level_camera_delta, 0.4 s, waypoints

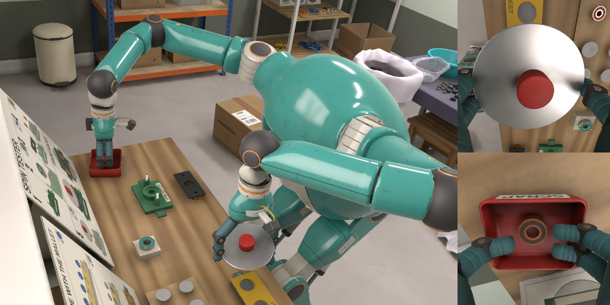R -266 770 1040, -1 100 0, 20 0 -98, 36, tips 0 -27 129, 12 26 131, -12 26 131. L 100 669 650, 0 100 0, -89 0 -46, 93, tips 0 58 146, 12 -54 147, -12 -50 147. Base. Camera 797, 6 56 82, 99 -10 0

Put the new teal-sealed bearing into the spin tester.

R509461485500491500500t500500500i500500500m500500500 L500500500500500500485t500484501i500514502m500506501
